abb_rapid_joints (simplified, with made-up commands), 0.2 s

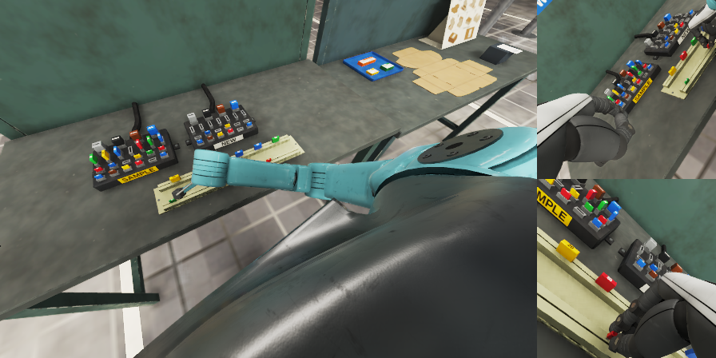R joints 35 16 -52 114 -4 -104 64, 461 -98 50, 4 -3 -100, 96 -27 5, 1, tips 15 37 125, 24 51 126, 6 54 125. L joints 78 93 -61 139 84 -63 25, 365 302 238, 0 0 -100, -91 42 0, 0, tips 33 -78 95, 29 -110 121, 6 -40 64. Torso joints 346. Base. Camera 111 -42 528, 43 -33 -84, -61 -80 0
T_ROB_R: MoveAbsJ [35.4,16.4,-52.0,113.8,-3.5,-104.1,64.2], v10, fine, tool0;
T_ROB_R: g_MoveTo 0.7;
T_ROB_R: Set_thumb [14.9,36.9,124.8];
T_ROB_R: Set_index [23.8,50.8,125.8];
T_ROB_R: Set_middle [5.9,54.3,125.0];
T_ROB_L: MoveAbsJ [77.9,93.0,-61.0,139.3,84.5,-62.6,25.0], v10, fine, tool0;
T_ROB_L: g_MoveTo 0.0;
T_ROB_L: Set_thumb [32.6,-78.2,94.7];
T_ROB_L: Set_index [28.7,-109.6,121.3];
T_ROB_L: Set_middle [5.6,-39.9,63.7];
Set_torso [346.0];
Set_base [0.0,0.0,0.0];

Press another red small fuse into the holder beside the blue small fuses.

T_ROB_R: MoveAbsJ [35.5,16.3,-51.8,113.6,-3.2,-104.2,64.0], v10, fine, tool0;
T_ROB_R: g_MoveTo 0.0;
T_ROB_R: Set_thumb [19.3,49.0,120.7];
T_ROB_R: Set_index [23.4,49.4,124.6];
T_ROB_R: Set_middle [5.7,50.3,123.0];
T_ROB_L: Set_thumb [32.5,-78.4,94.7];
T_ROB_L: Set_index [28.6,-108.7,121.3];
T_ROB_L: Set_middle [5.5,-40.3,64.0];
